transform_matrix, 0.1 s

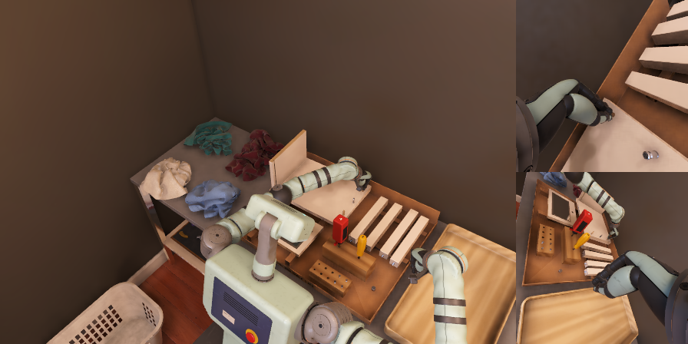R 402 -343 300, 0 0 -100, 70 71 0, 0, tips 10 35 104, 17 41 105, 4 42 105. L 788 33 95, 5 4 -100, -96 27 -4, 0, tips 11 -32 105, 17 -38 104, 3 -45 106. Base. Camera -336 -497 1373, 51 52 -69, 65 -76 -9
right matrix: -0.713 0.701 0.000 0.402 0.701 0.713 -0.002 -0.343 -0.001 -0.001 -1.000 0.300; gripper: 0.000; thumb: 0.010 0.035 0.104; index: 0.017 0.041 0.105; middle: 0.004 0.042 0.105
left matrix: -0.269 -0.962 0.049 0.788 -0.962 0.271 0.042 0.033 -0.053 -0.036 -0.998 0.095; gripper: 0.000; thumb: 0.011 -0.032 0.105; index: 0.017 -0.038 0.104; middle: 0.003 -0.045 0.106
base: 0.000 0.000 0.000

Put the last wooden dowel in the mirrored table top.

right matrix: -0.713 0.701 -0.001 0.402 0.701 0.713 -0.002 -0.343 -0.001 -0.002 -1.000 0.300; thumb: 0.009 0.037 0.103; index: 0.018 0.039 0.104; middle: 0.003 0.040 0.104
left matrix: -0.269 -0.962 0.048 0.788 -0.962 0.271 0.041 0.033 -0.053 -0.036 -0.998 0.095; thumb: 0.013 -0.036 0.103; index: 0.017 -0.041 0.105; middle: 0.003 -0.043 0.104
